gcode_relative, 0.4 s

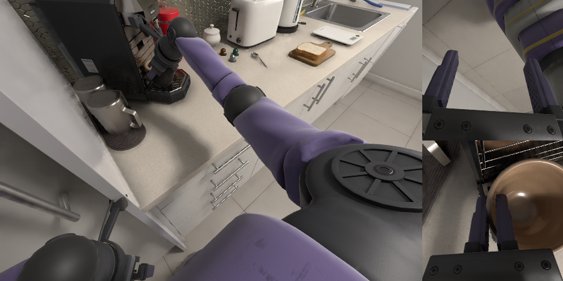R 575 -219 108, 65 28 -71, 50 -86 11, 7. L 199 69 -17, 0 0 -100, -67 -74 0, 68. Camera 100 -49 380, 47 -40 -79, -65 -76 0

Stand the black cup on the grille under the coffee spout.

T1 G91 G1 X-0.1 Y-0.1 Z-0.4 A0.0 B0.0 C0.0 S26.2
